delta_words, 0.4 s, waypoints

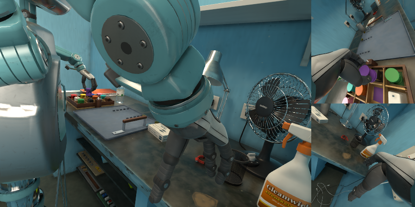R 75 171 205, 0 100 0, 86 0 50, 96, tips 15 -12 123, 21 106 124, 4 106 125. L -438 252 1108, 4 100 2, -99 4 12, 29, tips 16 -23 124, 22 -67 125, 4 -68 125. Base. Camera 376, 3 25 97, 99 -13 0

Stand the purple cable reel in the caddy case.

R up 1 tipaway 0 L left 30 down 55 away 40 ccw 6 close 15t503475492i498517495m501509497 B500500500
